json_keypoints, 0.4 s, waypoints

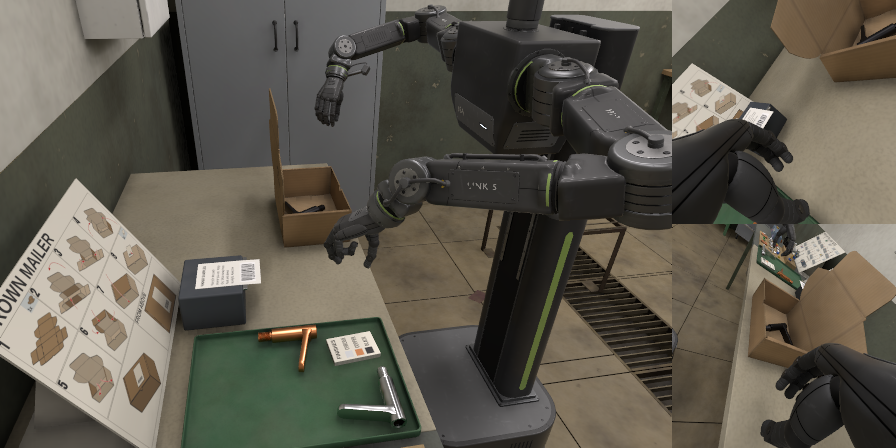R 363 -379 961, 0 1 -100, 50 86 1, 32, tips 12 17 104, 18 62 105, 4 61 105, -11 62 102, -24 63 92. L 444 270 923, 0 -1 -100, -87 48 -1, 38, tips 12 -14 105, 20 -65 106, 5 -64 105, -8 -34 55, -18 -32 50. Base. Camera 607 941 1398, -16 -85 -51, -98 18 2
{"right": {"points": [363.4, -380.1, 1080.9, 350.4, -401.5, 960.8, 376.3, -357.0, 961.1], "thumb": [12.1, 17.3, 104.1], "index": [17.7, 61.6, 105.2], "middle": [3.5, 61.3, 105.1], "ring": [-10.7, 62.0, 101.9], "little": [-23.5, 63.3, 91.6]}, "left": {"points": [443.7, 270.8, 1042.9, 418.8, 283.6, 922.7, 469.3, 255.7, 923.1], "thumb": [12.3, -14.0, 104.5], "index": [20.0, -64.5, 105.7], "middle": [5.2, -64.2, 104.9], "ring": [-8.1, -33.8, 55.3], "little": [-17.6, -32.5, 49.7]}, "base": [0.0, 0.0, 0.000]}

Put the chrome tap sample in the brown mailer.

{"right": {"points": [363.3, -380.2, 1080.8, 350.6, -401.4, 960.7, 376.3, -357.3, 961.0], "thumb": [12.3, 18.0, 104.1], "index": [17.0, 61.1, 104.7], "middle": [3.5, 61.0, 104.8], "little": [-23.4, 63.2, 91.7]}, "left": {"points": [433.5, 432.9, 1020.6, 404.4, 436.3, 900.7, 461.7, 429.4, 900.5], "thumb": [12.4, -14.1, 104.5], "index": [20.0, -64.4, 104.9], "ring": [-8.1, -33.7, 55.6], "little": [-17.4, -32.5, 49.9]}, "base": [-0.1, -0.1, 0.000]}
